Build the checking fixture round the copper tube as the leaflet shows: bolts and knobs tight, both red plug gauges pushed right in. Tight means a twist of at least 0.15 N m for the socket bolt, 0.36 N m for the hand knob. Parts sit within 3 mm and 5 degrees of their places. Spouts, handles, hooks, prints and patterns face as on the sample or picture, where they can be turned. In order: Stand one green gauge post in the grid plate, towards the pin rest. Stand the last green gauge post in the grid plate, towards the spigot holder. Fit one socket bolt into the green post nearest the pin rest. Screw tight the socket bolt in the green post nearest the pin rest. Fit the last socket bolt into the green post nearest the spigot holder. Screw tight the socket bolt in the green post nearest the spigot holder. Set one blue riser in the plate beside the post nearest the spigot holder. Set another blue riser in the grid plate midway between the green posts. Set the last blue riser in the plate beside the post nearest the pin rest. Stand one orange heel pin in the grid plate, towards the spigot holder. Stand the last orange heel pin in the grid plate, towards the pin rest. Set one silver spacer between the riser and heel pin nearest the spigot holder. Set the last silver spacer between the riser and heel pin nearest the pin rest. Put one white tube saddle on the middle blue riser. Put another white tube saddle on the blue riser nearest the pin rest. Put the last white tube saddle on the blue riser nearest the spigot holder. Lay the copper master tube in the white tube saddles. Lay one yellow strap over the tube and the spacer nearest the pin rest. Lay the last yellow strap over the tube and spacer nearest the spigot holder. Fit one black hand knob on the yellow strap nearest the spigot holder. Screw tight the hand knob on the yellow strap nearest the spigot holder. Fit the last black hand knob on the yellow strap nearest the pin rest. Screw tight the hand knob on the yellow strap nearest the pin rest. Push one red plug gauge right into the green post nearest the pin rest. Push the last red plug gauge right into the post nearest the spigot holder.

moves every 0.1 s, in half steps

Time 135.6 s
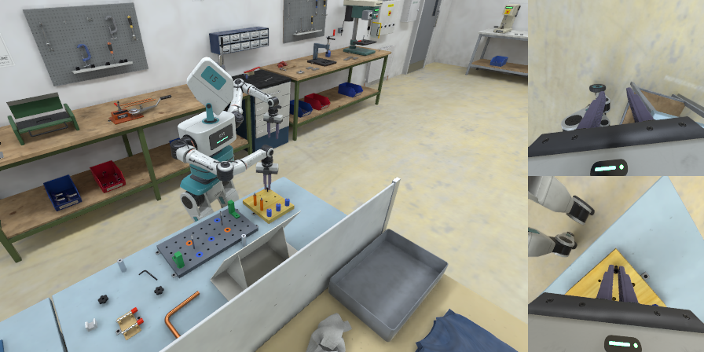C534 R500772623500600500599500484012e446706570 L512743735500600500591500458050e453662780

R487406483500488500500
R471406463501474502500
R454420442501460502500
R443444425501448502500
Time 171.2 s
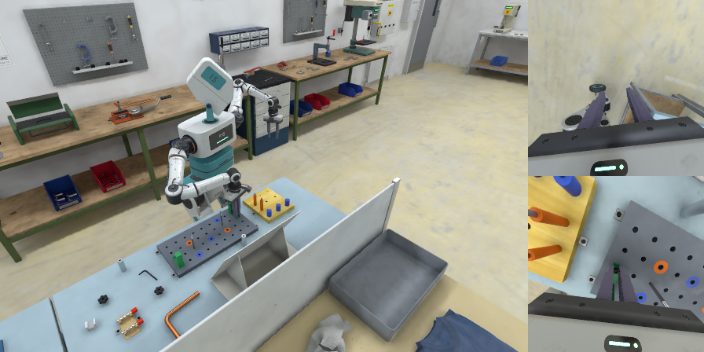C534 R457777566500600500440500420012e389715535 L512743735500600500591500458050e453662780

R500500500500544500500
R500500500500526500500
hold
hold
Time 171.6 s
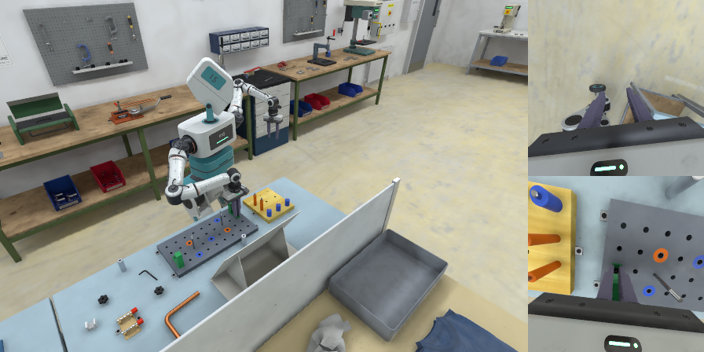C534 R457777566500600500425500434012e389715536 L512743735500600500591500458050e453662780

hold
hold
R500500500500500500510
R500500500500500500508
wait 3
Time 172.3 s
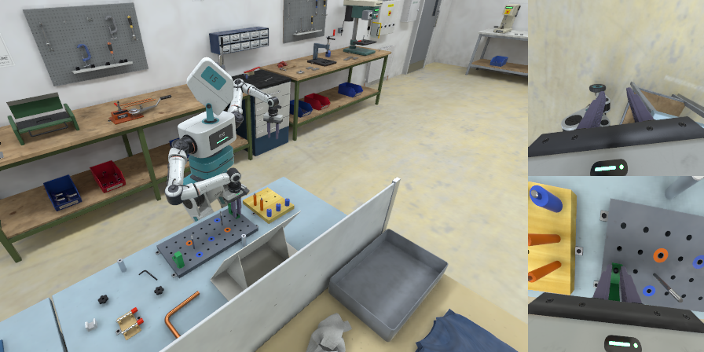C534 R457777566500600500425500434020e389715536 L512743735500600500591500458050e453662780

hold
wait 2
R502474501
R507446502499498498532
R525424507497488497500
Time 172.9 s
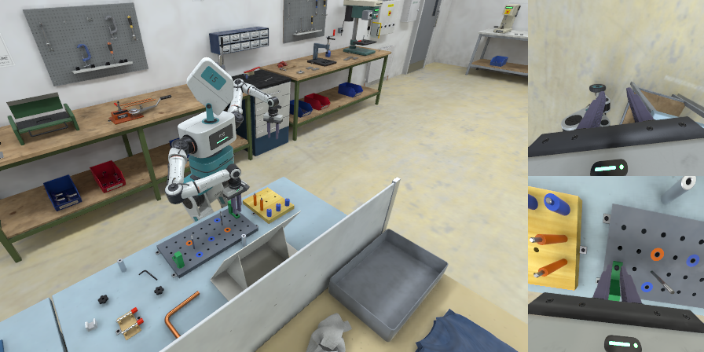C534 R458769567501600500426500433020e390713535 L512743735500600500591500458050e453662780

R546416514494476495500
R573428521494464493500e573460508
R593448527493454490500e582456516
R604470530492448488500e579472523
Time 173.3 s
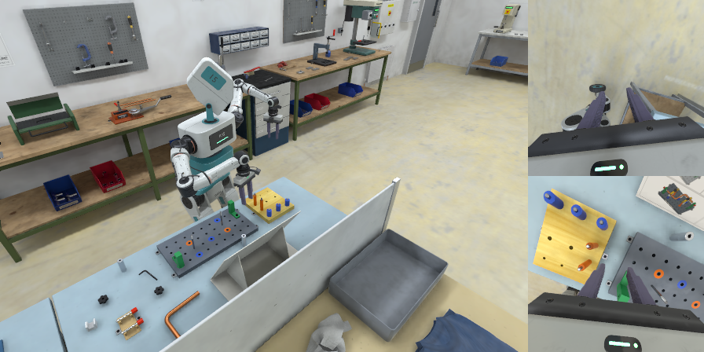C534 R475755572508600496449500414052e405705537 L512743735500600500591500458050e453662780

R611486532492446486500e575486528
R614500534493444483500
R614508534497444482500
R612510534499444482500
